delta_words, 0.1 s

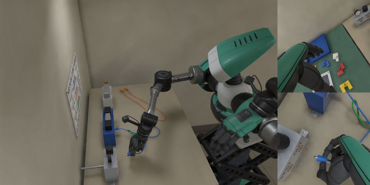R -62 885 806, -28 76 -59, -20 56 81, 3, tips 18 34 106, 19 58 108, 7 45 63, -10 43 56, -22 42 51. L 273 561 558, 0 100 0, 97 0 23, 96, tips 15 12 123, 21 -106 124, 4 -106 125, -13 -107 122, -28 -104 102. Base. Camera 939, -2 54 84, 100 3 0

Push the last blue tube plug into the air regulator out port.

R left 9 down 6 near 4 tipnear 2 cw 6 close 3t500502499i500496498m500500500r500500501l500500500 B500500500
